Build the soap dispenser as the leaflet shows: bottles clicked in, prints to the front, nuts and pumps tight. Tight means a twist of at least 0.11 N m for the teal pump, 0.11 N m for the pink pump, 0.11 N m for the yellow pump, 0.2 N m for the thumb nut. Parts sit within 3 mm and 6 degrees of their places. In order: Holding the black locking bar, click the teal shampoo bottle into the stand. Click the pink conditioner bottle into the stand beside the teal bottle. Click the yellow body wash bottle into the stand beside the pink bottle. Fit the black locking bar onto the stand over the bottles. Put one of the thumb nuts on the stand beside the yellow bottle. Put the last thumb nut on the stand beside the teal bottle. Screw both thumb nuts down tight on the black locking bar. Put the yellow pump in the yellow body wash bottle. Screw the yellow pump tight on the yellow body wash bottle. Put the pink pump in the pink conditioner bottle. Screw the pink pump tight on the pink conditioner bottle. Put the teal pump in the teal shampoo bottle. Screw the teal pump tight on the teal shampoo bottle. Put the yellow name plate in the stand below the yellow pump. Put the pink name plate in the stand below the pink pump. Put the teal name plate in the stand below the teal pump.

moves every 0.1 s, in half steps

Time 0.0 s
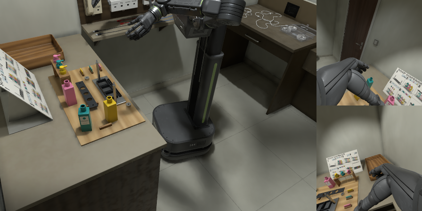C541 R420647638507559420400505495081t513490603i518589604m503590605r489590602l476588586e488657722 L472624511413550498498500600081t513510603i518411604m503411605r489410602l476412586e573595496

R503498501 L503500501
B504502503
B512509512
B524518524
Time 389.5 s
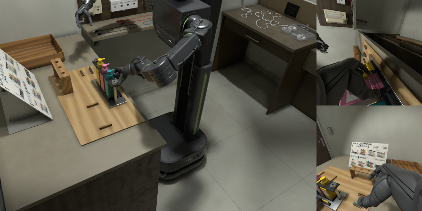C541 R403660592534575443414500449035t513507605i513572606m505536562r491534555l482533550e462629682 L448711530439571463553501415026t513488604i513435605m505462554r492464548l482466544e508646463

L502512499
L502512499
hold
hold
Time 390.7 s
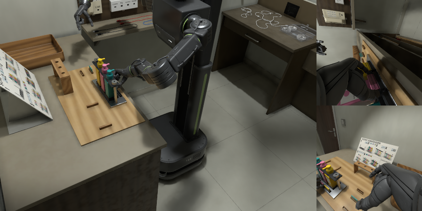C541 R404662591535586463428499431046t513500605i513579606m505536562r491534555l482533550e455630678 L448714530439570463553501415029t513490605i513433606m505462554r492464548l482466544e509648463

R516558468531442538500 L503482501i500497500
R519562469528442542500 L503462501t500501500m500501504r500502502l500501502
R519564469523440544500 L503430501m500501506r500502503l501502503e496446491
R520564471519440546500 L502402499m500501506r500502503l500501505e494420492
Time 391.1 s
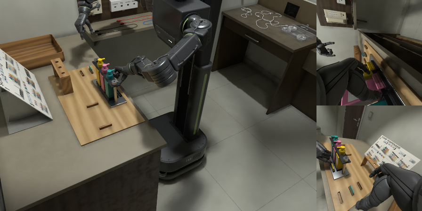C541 R406673586521597489456500410046t513499605i513579606m505536562r491534555l482533550e449632673 L448708530439570463553501415032t513492605i513431606m505463557r492466550l482467546e508644462

R520564471516440548500 L502380499m500500505r500500505
R521566470512442550500 L502368499500498500500t500499500r500499503
R522566472506442550500 L505366496501496497500m500500502r500499503
R522566472501442550500 L507368490502494495500r500500502l501500501e524384495
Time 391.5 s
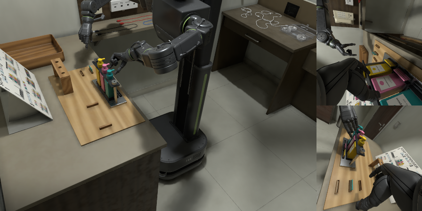C541 R408685582493600500491500400046t513499605i513579606m505536562r491534555l482533550e445635670 L448687530440571463553501415032t513491605i513430606m505463562r492466554l482467549e509627460

R519566475497442550500 L512380479508486489500e538388496
R519568475494442549500 L519394465514478482500
R518566478490444549500 L525410444521464475500
R519562480487446544500 L533426429529456467500
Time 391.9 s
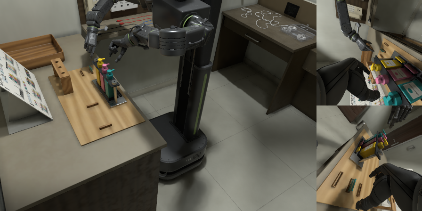C541 R409696578469595492522499402046t513499605i513579606m505536562r491534555l482533550e445638669 L450670526448576462561501421031t513491605i513430606m505464562r492466556l482467550e518609459

R517552483487454537500 L538444416537448465500
R512544488488464530500 L542460410543444464500
R507532490490474522500 L542476405546442467500
R504522494493484514500 L543486403550440470500e601524470
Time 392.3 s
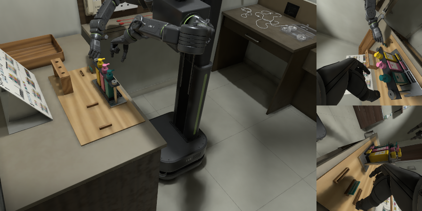C541 R411705574453584474548500412046t513499605i513579606m505536562r491534555l482533550e445641669 L458660510480594471584501446031t513491605i513430606m505464562r492466556l483467550e535605454

L544494400553440475500e605534475
Re496498495 L546498399552442480500e607544479
L548500400554442483500e610552484
L548502400554442488500e608556491
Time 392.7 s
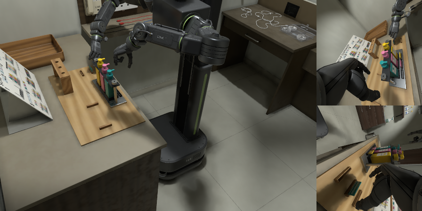C541 R411707573451582471551500414046t513499605i513579606m505536562r491534555l482533550e445641669 L466660494499600499598501479031t513491605i513430606m505464562r492466556l483467550e553612449

L549502402555442494500
L549502402555442499500
L552502403555442505500
L552502403555444509500
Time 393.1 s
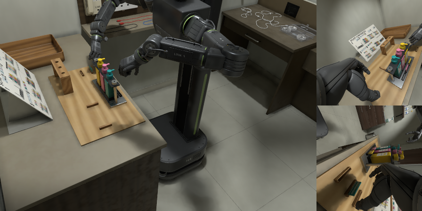C541 R411707573451582471551500414046t513499605i513579606m505536562r491534555l482533550e445641668 L473660479497596528600500510031t513491605i513430606m505464562r492466556l483467550e573623450

L551504410550448512500
L546504419544452515500
L538504436535460513500
L530502451526468512500
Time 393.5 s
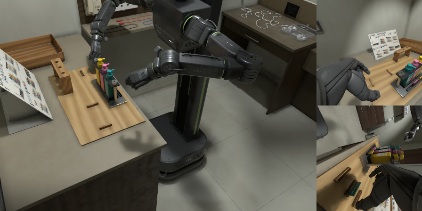C541 R411706573451582471551500414046t513499605i513579606m505536562r491534555l482533550e444641668 L480660465478583552592500540031t513491605i513430606m505464562r492466556l483467550e588632456

L520502468518480509500
L513500481510488507500
R503500501
hold
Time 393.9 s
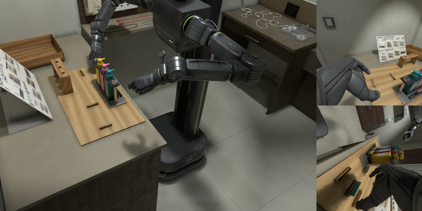C541 R411707573451582471551500414046t513499605i513579606m505536562r491534555l482533550e444641668 L483660459467575557586500551031t513491605i513430606m505464562r492466556l483467550e592634458

hold
L501500502500500500500
hold
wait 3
R499500503500498500500 L502500504
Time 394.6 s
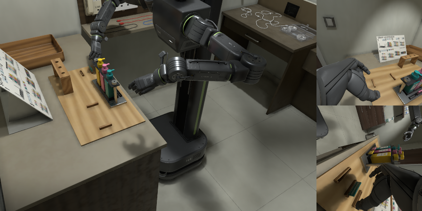C541 R411707573451582471551500414046t513499605i513579606m505536562r491534555l482533550e444641668 L483660459467575557586500551031t513491605i513430606m505464562r492466556l483467550e592634458

hold
hold
L501498502
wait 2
R500510500t500504500i500497500
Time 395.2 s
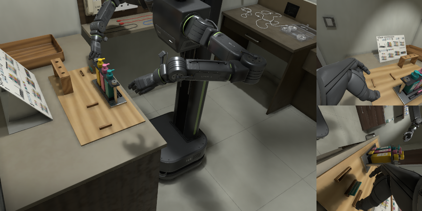C541 R411707574451582471552500415046t513499605i513579606m505536562r491534555l482533550e444641668 L483660459467575557586500551031t513491605i513430606m505464562r492466556l483467550e592634458

R496524497
R494536496500502500500i500497500
R491538495t500504500i500497500
R491536495i500497500
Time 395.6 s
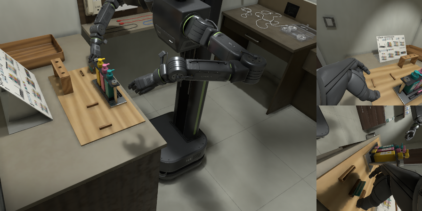C541 R410712573451582471551500414040t513503605i513575606m505536562r491534555l482533550e443643666 L483660459467575557586500551031t513491605i513430606m505464562r492466556l483467550e592634458

R492530497t500503500i500497500
R497520499t500503500i500497500
Rt500503500i500497500
Rt500503500i500497500
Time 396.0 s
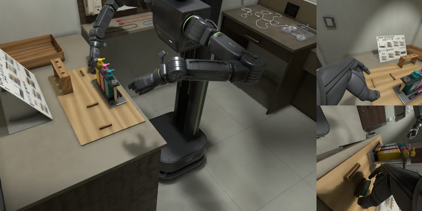C541 R409716572451582471551500414035t513507605i513572606m505536562r491534555l482533550e442645665 L483660459467575557586500551031t513491605i513430606m505464562r492466556l483467550e592634458

Rt500503500i500496500
Rt500503500
Rt500504500i500496500
Rt500504500i500495500
Rt500504500
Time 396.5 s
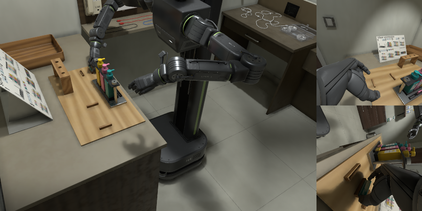C541 R409716572451582471551500414027t513512605i513567606m505536562r491534555l482533550e442645665 L483660459467575557586500551031t513491605i513430606m505464562r492466556l483467550e592634458

Rt500499500i500499500
Rt500504499i500495499m500500499l500500499
Rt500507499i500492499m500500497r500500497l500500498
Rt500508499
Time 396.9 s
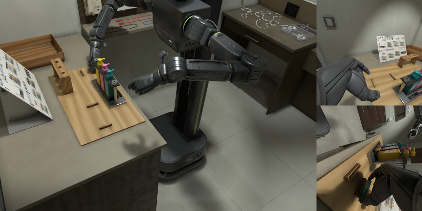C541 R409716572451582471551500414026t513512604i513565605m505537561r491534555l482533549e442645665 L483660459467575557586500551031t513491605i513430606m505464562r492466556l483467550e592634458

Rt500509499i501492499m500500497l501500498
Rm500500497r500500498l501500498
Rr500500498
Rt500506499i501493499m500500497r500500498l500500498
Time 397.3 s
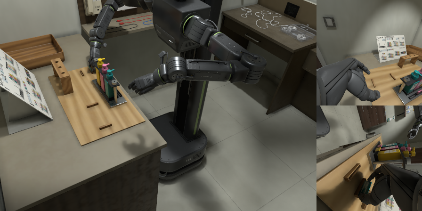C541 R409716572451582471551500414020t514517604i513562605m505537558r492534552l482533547e442645665 L483660459467575557586500551031t513491605i513430606m505464562r492466556l483467550e592634458

Rt499500500i500499500m500500499r500500499l500500499
Rt499495501i499504501m500500501r500500501l500500501
Rt499494501i499506501m500500502
Rt499494500i499506500
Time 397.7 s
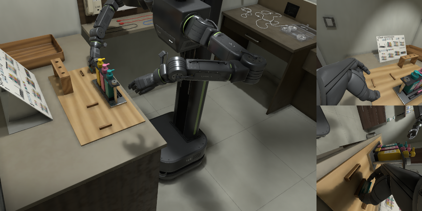C541 R409716572451582471551500414021t514515604i513561605m505537558r492534552l482533547e442645665 L483660459467575557586500551031t513491605i513430606m505464562r492466556l483467550e592634458

Rt500495500i499507500
Rt500496500i499507500
Rt500496500i500507500
Ri500504500m500500501r500500501l500500501
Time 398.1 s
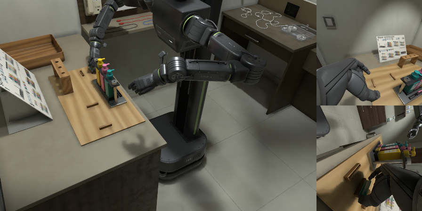C541 R409716572451582471551500414032t513509604i513570605m505537558r492534552l482533547e442645665 L483661459467575557586499551031t513491605i513430606m505464562r492466556l483467550e592634458

Ri500502500m500500503r500500502
R501498502m500500503l500500501
Rm500500503r500500502l500500501
Rl500500501
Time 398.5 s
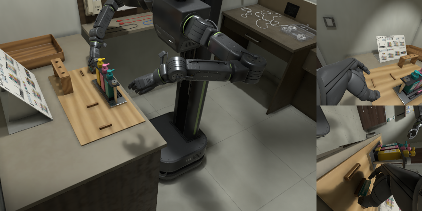C541 R409716572451582471551500414033t513508604i513571605m505536562r492534554l482533549e442645665 L483660459467575557586500551031t513491605i513430606m505464562r492466556l483467550e592634458

hold
Rt499500500r500500501
Rl501500501
hold
Rt500503500i500497500
R500500500t500505500i500495500
R499500498499498498500t500505500
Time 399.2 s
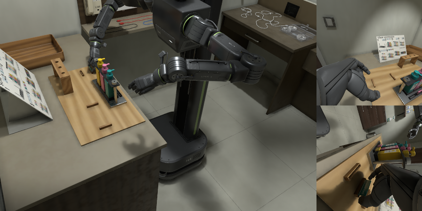C541 R409716572451582471551500414030t513510604i513569605m505536562r492534556l482533550e442645665 L483660459467575557586500551031t513491605i513430606m505464562r492466556l483467550e592634458

Rt500505500i500495500
Rt500504500i500495500
Rt500502500i500497500
Rt501506499i501493499m500500498r500500498l500500498
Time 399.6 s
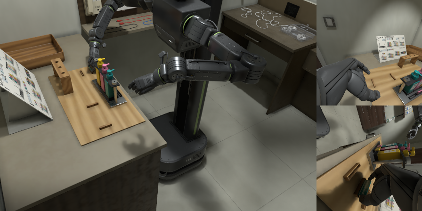C541 R408716572452583470552500415027t512512604i512566606m505536562r492534556l482533550e442646664 L483660459467575557586500551031t513491605i513430606m505464562r492466556l483467550e592634458

Rt501507499m500500497
Rt501509499i501492499r500500497
Rt500509499m500500497l500500498
Rm500500497r500500498
Rr500500498l500500498
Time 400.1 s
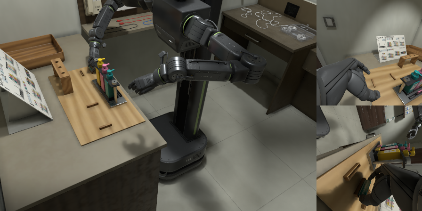C541 R408716572452583471552499415026t512513604i513565605m505537557r492533552l482533547e442646664 L483660459467575557586500551031t513491605i513430606m505464562r492466556l483467550e592634458

Rm500500497r500500498l500500498
hold
Rr500501498l500501498
R501490502
R501474502
